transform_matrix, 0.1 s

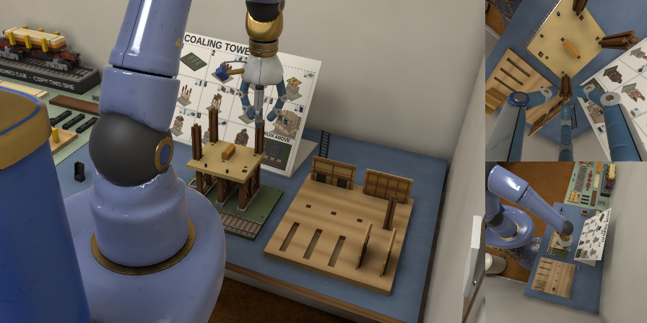R 494 -16 200, 0 0 -100, 97 26 0, 30, tips 0 -23 146, 20 11 147, -20 11 147. Base. Camera -407 -372 733, 76 33 -56, 41 -91 1
matrix: -0.258 0.966 -0.002 0.494 0.966 0.258 0.002 -0.016 0.002 -0.002 -1.000 0.200; gripper: 0.030; thumb: 0.000 -0.023 0.146; index: 0.020 0.011 0.147; middle: -0.020 0.011 0.147
base: 0.000 0.000 0.000

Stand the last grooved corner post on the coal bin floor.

matrix: -0.228 0.974 -0.002 0.494 0.974 0.228 0.002 -0.037 0.002 -0.002 -1.000 0.230; index: 0.020 0.012 0.147; middle: -0.021 0.011 0.147
